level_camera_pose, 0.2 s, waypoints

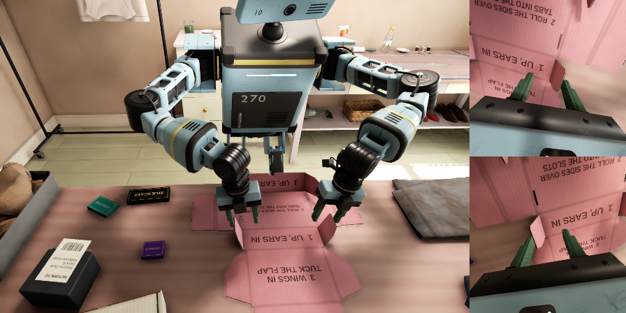R 33 599 489, 17 99 -1, 98 -17 6, 57. L 270 599 502, -16 99 -2, 98 16 6, 57. Base. Camera 687, 1 61 79, 100 -1 0
R508650372517599499598483506057 L568650375484599498598516506057 B500500500

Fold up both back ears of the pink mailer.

R513652372527596500596473506052 L563653375474596499596526505051
